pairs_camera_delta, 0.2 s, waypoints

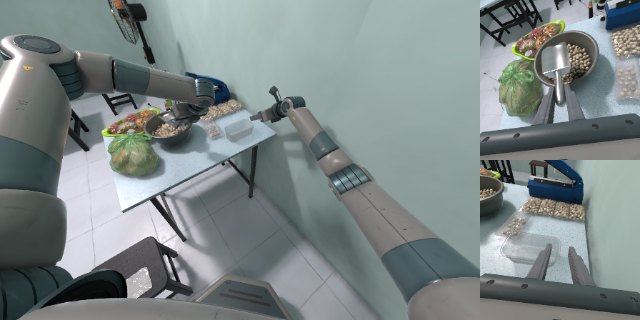R 82 -225 866, -47 -8 88, 81 -44 39, 38. L -267 -155 738, -58 23 78, 71 -33 62, 21. Camera 603, 0 -67 -74

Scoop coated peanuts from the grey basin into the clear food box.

R: position x=+1 y=+0 z=-1 | L: position x=+0 y=+0 z=+0 rotation rx=+0.1 ry=-0.1 rz=+0.1 grip=-21
